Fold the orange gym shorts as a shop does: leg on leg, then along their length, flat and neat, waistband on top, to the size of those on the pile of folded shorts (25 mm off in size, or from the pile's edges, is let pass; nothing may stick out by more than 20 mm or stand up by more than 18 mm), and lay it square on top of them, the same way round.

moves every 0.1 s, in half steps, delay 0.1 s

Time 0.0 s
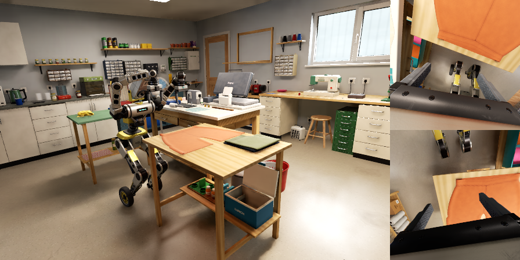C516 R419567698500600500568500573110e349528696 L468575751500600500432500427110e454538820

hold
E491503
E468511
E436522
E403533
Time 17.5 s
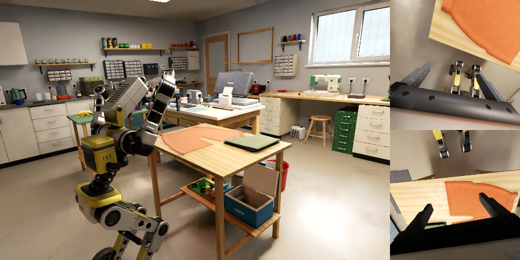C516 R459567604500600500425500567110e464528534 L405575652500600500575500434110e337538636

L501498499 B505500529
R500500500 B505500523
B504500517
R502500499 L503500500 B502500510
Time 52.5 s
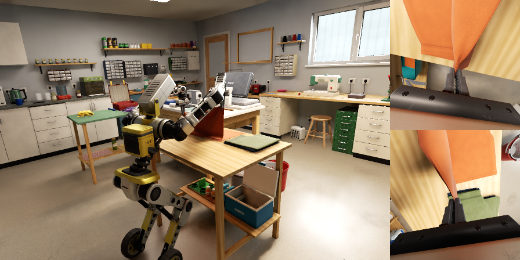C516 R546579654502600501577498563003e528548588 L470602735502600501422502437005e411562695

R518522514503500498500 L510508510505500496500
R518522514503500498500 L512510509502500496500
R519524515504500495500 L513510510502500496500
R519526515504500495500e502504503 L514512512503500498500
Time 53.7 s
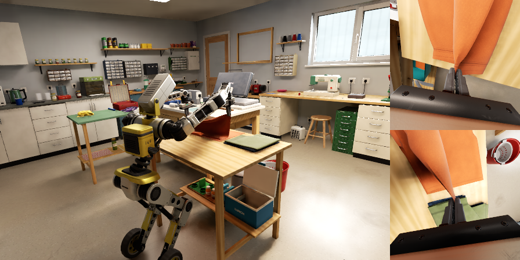C516 R560596666512599511576484563003e531556593 L479611742512599510423515438005e415568695

R526530518504500495500 L516518511505500496500
R525530519504500495500 L514518512506500495500
R526530521505500494500 L513518510504500495500
R525530519505500494500 L511518512504500495500
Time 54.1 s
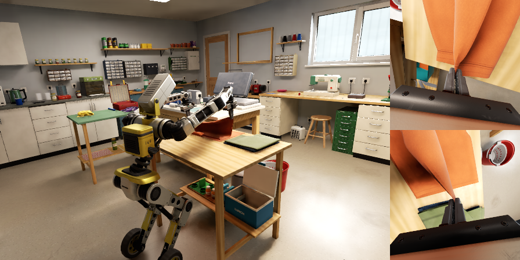C516 R566603670516598514575479563003e532560596 L482615744515598513424520438005e416571695

R525530519505500494500 L513518510504500495500e504504499
R525532519504500495500 L513520510504500495500
R525530519504500495500 L513518510504500495500
R522530519504500495500 L512520509504500495500
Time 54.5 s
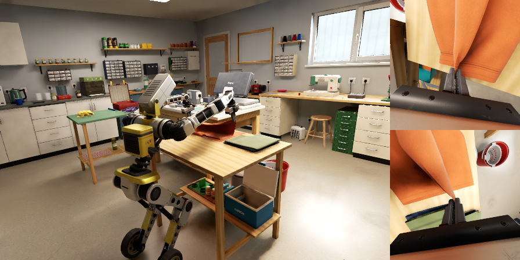C516 R572610674520597516574474562003e532564599 L485620747519597515425524439005e417573695

R521532517504498495500 L509518508
R522532516 L506518508503500498500
R522530516503498498500 L508518507503500498500
R518530517502498496500 L508518507503498498500
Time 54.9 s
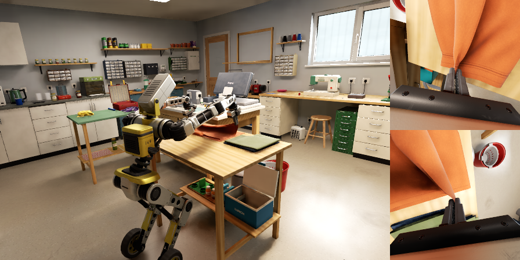C516 R576617678522596519572471563003e532569603 L487624748521596517425527439005e418575696

R516530515502500496500 L508518504
R518530514502500496500 L506516505502500496500
R517528512502498496500 L505516506
R514526512 L505516506
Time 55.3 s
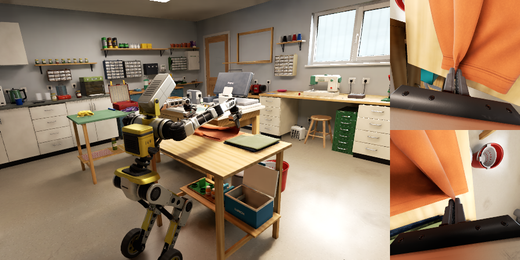C516 R580624681525595520571468563003e530574608 L489628749523596519426530439005e418577696

R514526512503500498500 L505514504502500499500
R513526510 L504514502
R510522507 L502514503502500499500
R508522507 L504512502
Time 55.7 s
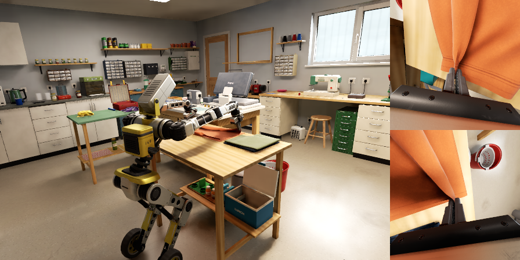C516 R583630683525594521571467562003e529579611 L490631750524595520426531440005e419579696

R505522504500500497500 L501510502
R504520502 L500510500
R503510500 L500506500
hold
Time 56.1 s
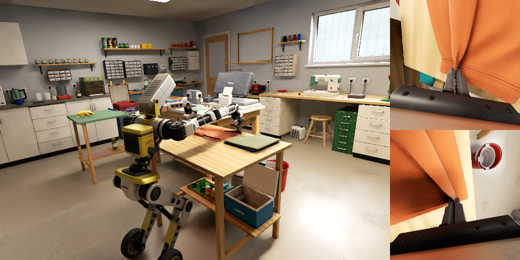C516 R583633684526594522570466562003e528581612 L490633750524595520426531440005e419580696

R500502500
hold
R501502502498500501511 L501500502500500500510
R505498504 L505500504
R506498505500502500516 L506498505500502500517
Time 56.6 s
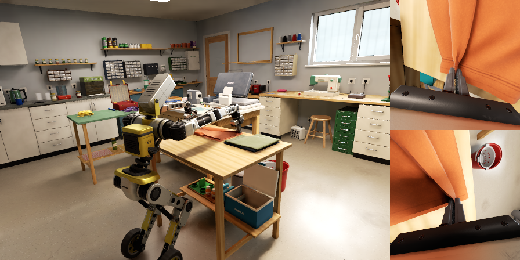C516 R584633684526594521571467562014e526583615 L490633751524595520427531440015e420581696

R508496507502502499500 L508496507502502499500
R508496507503500498508 L509496508502500496508
R509496508504500495500 L512496509504500495500
R513494510505500494500 L512494509505500494500
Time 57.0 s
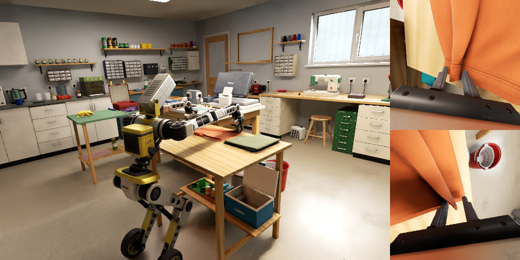C516 R585633686527593523570464561034e522586619 L492632752526594520427533440034e423582694

R514496512507500490500e516488485 L513496510508500491500
R514498512507500490500e529482468 L514498512510500490500e486496508
R516500508508500491500 L514500512509500488500e487494510
R516498515510500490500 L517498512509500488503
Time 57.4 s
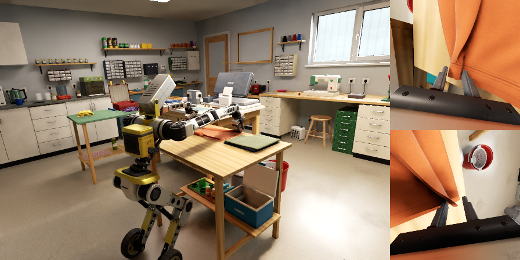C516 R588632688534590527568457559034e526584615 L495631754532591526429541443034e420581696

R519500515509500488500 L516500515507500490500
R519498515509500488500 L518498514507500490500
R518498514509500488503 L518498514509500488500
R515494514510500490500 L516494515509500488500
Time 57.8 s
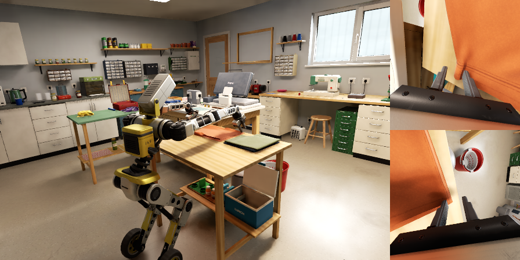C516 R592632691541585533564447556035e527585615 L499631757539586531433550445037e420583696

R514490512508500491500 L514490512510500490500
R513484510507500490500 L512486509508500491500
R508478507506500491500 L508478507507500492500
R504470502504500495500 L504468505504500495500
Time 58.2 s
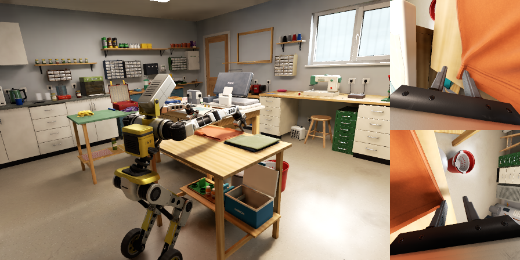C516 R595629694547579538559439553037e528583613 L501629760545581537437558449037e418582697

R499460498 L499460498
R494454495 L494454495
R491448492 L491448492
R487448490498500504500 L487448490498500501500
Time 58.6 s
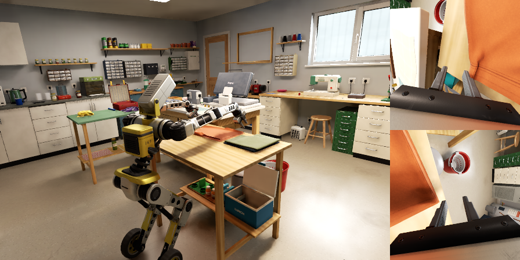C516 R595620693549578539558438552037e529577610 L501619760547580538438560450037e416577697

R485452486 L486452488498500504500e490464497
R483458488498500504500 L484460489496500505500
R491476492 L490476490
R497494500498500501500
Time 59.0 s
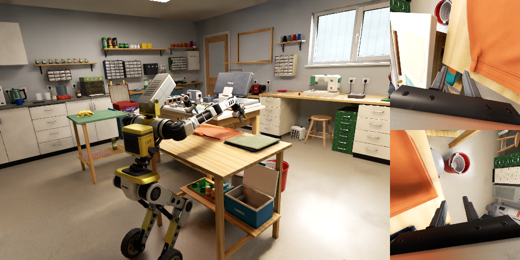C516 R592610690547580538560440553037e529571607 L498609757545582536436558449037e414571697

hold
hold
L498506497498500501495
L492512493498500504490
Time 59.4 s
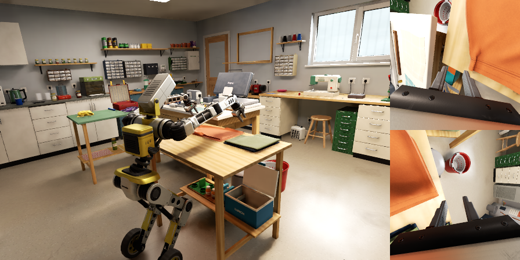C516 R591610690546580538560440553037e529571608 L498609757544582536436557448036e413571697

L490518493496498505500
L488518494496498505494
L488522491495500506500
L488524491495500506494
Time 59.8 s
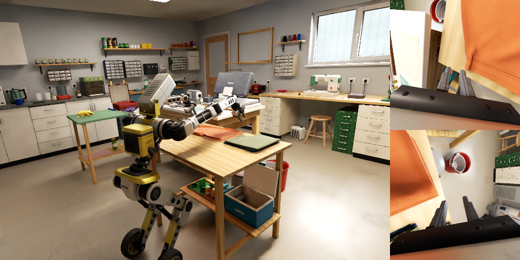C516 R591610690546580538560440553037e529571608 L495613755541585534434553446021e412571698

L490526493495500506500
L491528494495500506485
L494528495494500505500
L496530498495500506500
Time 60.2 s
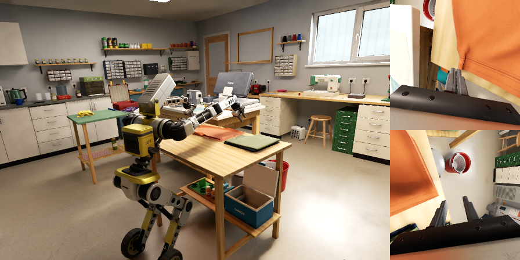C516 R591610690546580538560440553037e529571608 L493619754537588531432548444000e412574698

L497530500495500506500
L500532500495500506500
L498530501496500505500
L500530500498502504500
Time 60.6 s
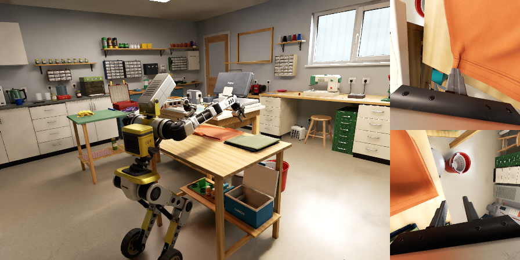C516 R591610690546580538560440553037e529571608 L493626754533591527430542442000e416578698

L502526503498500501500
L506524505
L510522507
L512518509
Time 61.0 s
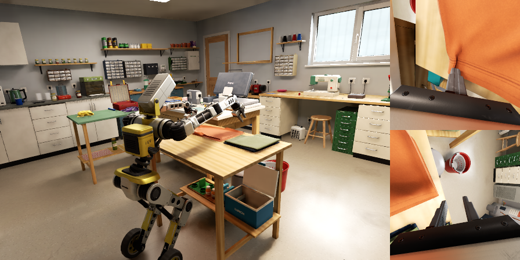C516 R591610691546580538560440553037e529571608 L493632754532591526430541442000e419582696

L512514509502500499500
L509512508
L504508505502500499500
L501502502
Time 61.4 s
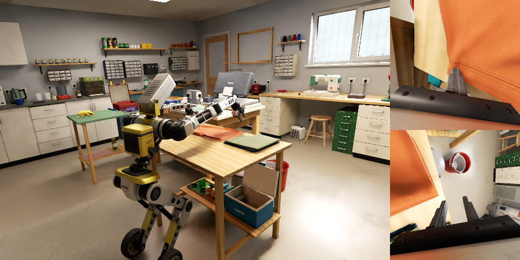C516 R591610690546580538560440553037e529571608 L496635756532591526430542442000e423585694

hold
hold
hold
L501504502
L503506500
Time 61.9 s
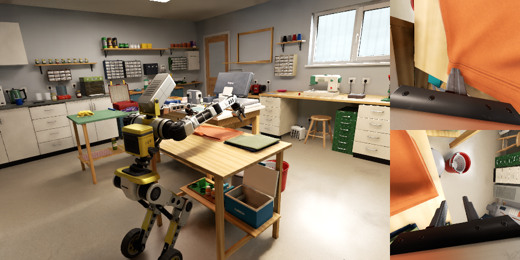C516 R591610690546580538560440553037e529571608 L496635756533591527430542443000e423585694

L503506500
L501506502
L503506500
L503506500
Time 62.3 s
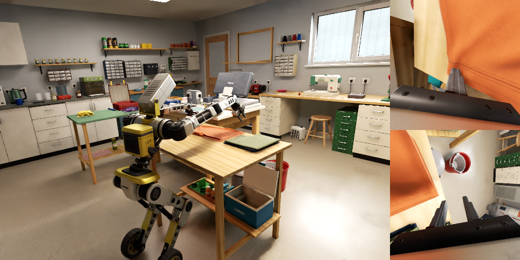C516 R591610690546580538560440553037e529571608 L496636756533591527430542443000e424586694

L501508502
hold
L501508502
hold
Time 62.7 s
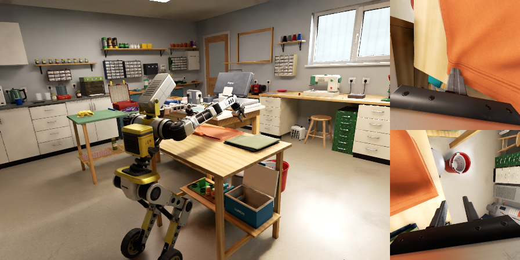C516 R591610690546580538560440553037e529571608 L496636757533591527430542443000e425586693

hold
L500494500
L499484498500502500500
L497474500
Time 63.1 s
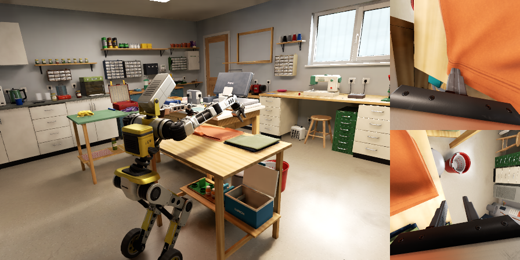C516 R591610690546580538560440553037e529571608 L496635756533591527430542443000e424585694

L495466496
L495460494
L493460490
L490464487
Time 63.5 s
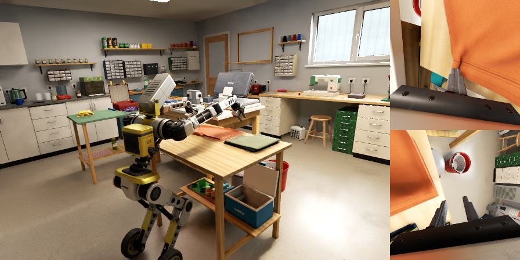C516 R591610690546580538560440553037e529571608 L495627755533591527430542443000e421580695

L492466486
L494470485
L495478486
L497488492
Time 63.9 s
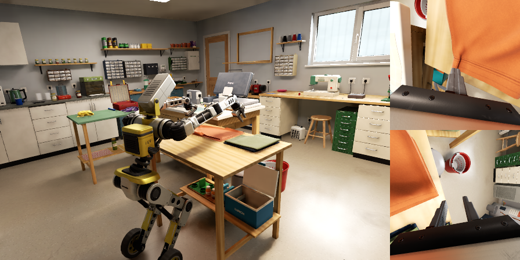C516 R591610690546580538560440553037e529571608 L494620752533590527430543443000e416575697

hold
hold
L494498495496494501500
L488498491493488500510
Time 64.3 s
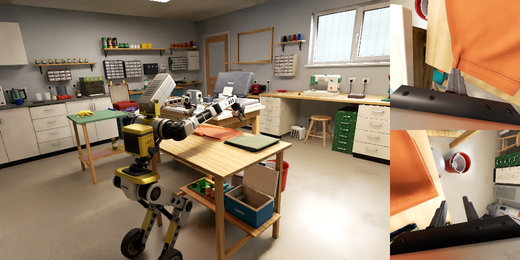C516 R591610690546580538560440553037e529571608 L493619752533591526430542443000e415575697

L487498490493486500507
L486500488491484502500
L485498486488482501500e492486499
L485498486488482501505
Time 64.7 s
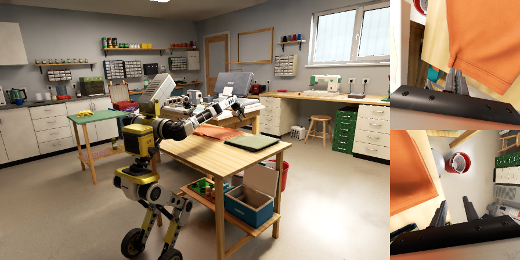C516 R591610690546580538560440553037e529571608 L490619749529593524437538432004e413572698

L482498486490482500500
L481500485488480501500
L481498485488478501500
L482498483490476503504
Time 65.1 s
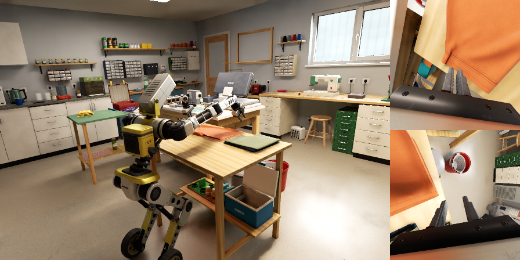C516 R591610691546580538560440553037e529571608 L486618746525595520448531420008e410571698

L481500485490474503500
L479500483488474501500
L479500483488474501500
L479500483487474502504
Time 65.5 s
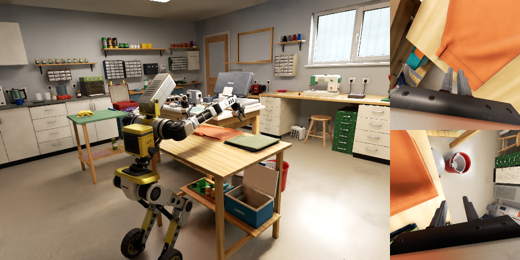C516 R591610691546580538560440553037e529571608 L482618742521596517465524409012e406569699

L481500482488472504500
L478500481490470503503e487486500
L478500481491470502500
L478502481490470503500
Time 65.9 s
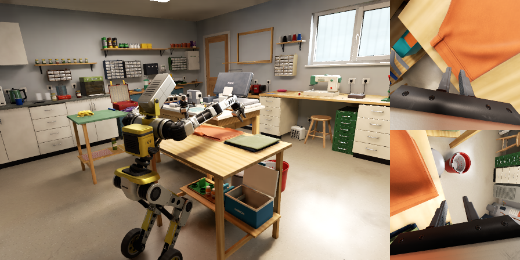C516 R591610690546580538560440553037e529571608 L477618738515598513486515402019e403567699

L478504481490470503500
L478504481490468503505
L478506481492468503500
L478508481492468503500
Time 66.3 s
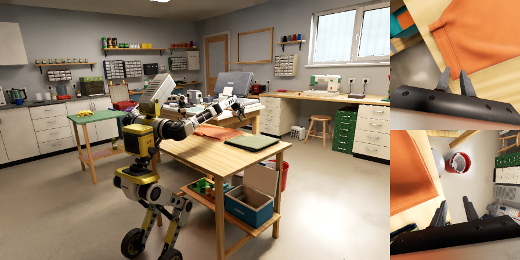C516 R591610690546580538560440553037e529571608 L473619734511599509509508401024e400566700

L479508483492470503500e487490500
L481508482492470503503
L482510483492470503500
L483512488494472505500
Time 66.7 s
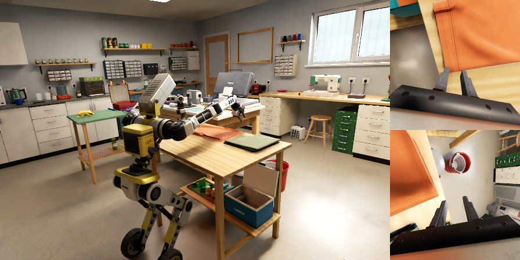C516 R591610690546580538560440553037e529571608 L468621730507600506533503405027e397564700

L487512490494474505500
L490512490495474504500
L491516492495476504500
L492518493495478504500
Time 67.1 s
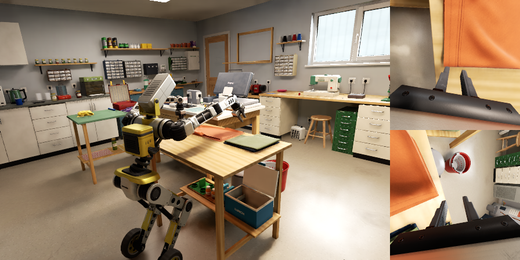C516 R591610690546580538560440553037e529571608 L465624728503600502551501414027e396565700

L494524495495480504500
L495528496498482504500
L496530498e503504500
L498530497500498500500
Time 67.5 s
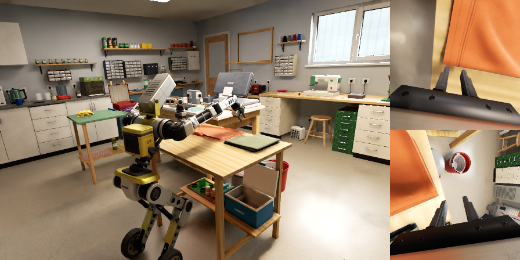C516 R591610690546580538560440553037e529571608 L464629727500600500563500422027e397566701

L498526497
L499526498
L500516500
hold
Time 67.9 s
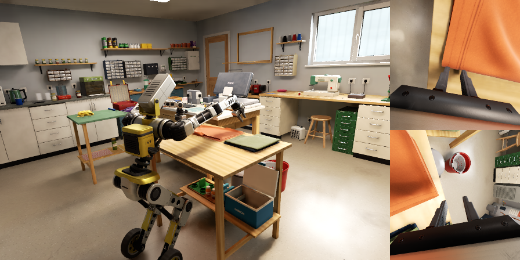C516 R591610690546580538560440553037e529571608 L464635726500600500563500422027e397568701

hold
hold
L500504500
L500508500
L500510500
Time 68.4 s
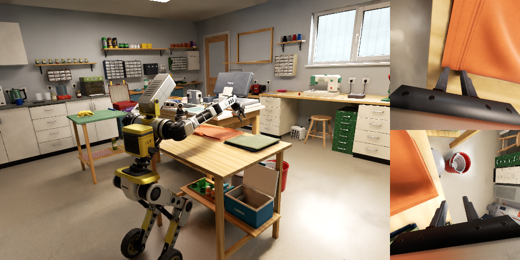C516 R591610690546580538560440553037e529571608 L464636726500600500563500422027e397569702

L498508501
L497508500
L499508498
L499508498
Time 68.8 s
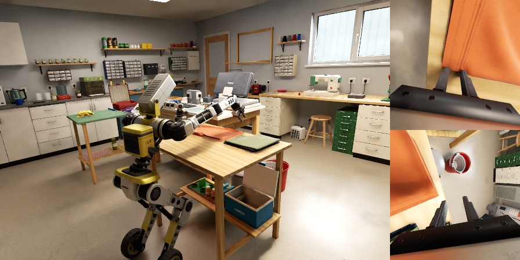C516 R591610690546580538560440553037e529571608 L464637726501600500563500422027e396569702

L500510500498500501500
hold
L499512498
hold
hold
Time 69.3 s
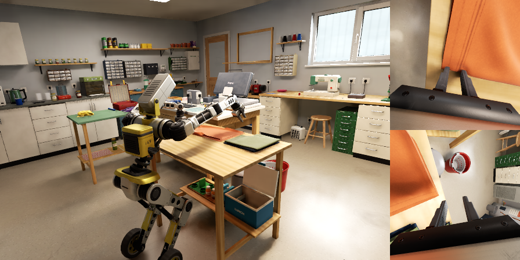C516 R591610690546580538560440553037e529571608 L464637726501600500563499422027e396570702

hold
L499492498500500503500
L499482498498500504500
L502476496
L507472490501500502506
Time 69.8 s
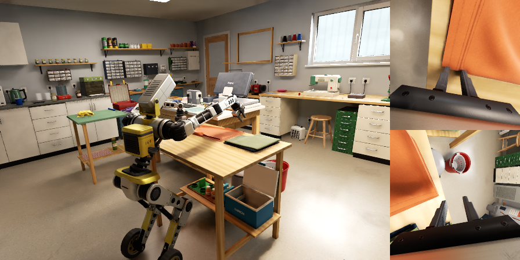C516 R591610690546580538560440553037e529571608 L464634726500600499563500423027e397568701

L516472478
L527478467500500500510
L534484462
L534492462500500500514e526488488
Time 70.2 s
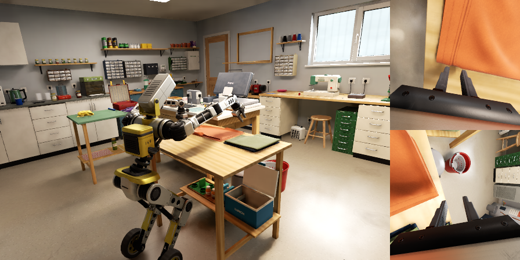C516 R591610690546580538560440553037e529571608 L468629720499600500563500423037e400566700

L531498464e524490489
L526502468500500500503e521496491
L521504471e518498494
L519504475
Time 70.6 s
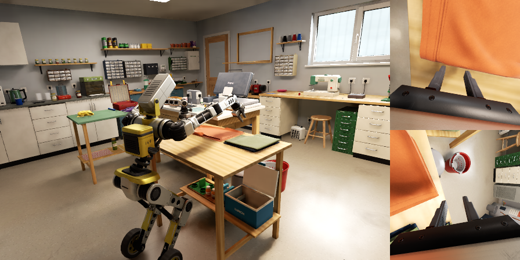C516 R591610690546580538560440553037e529571608 L474629713499600500563501423044e405564698

L512502486
hold
hold
L498510501
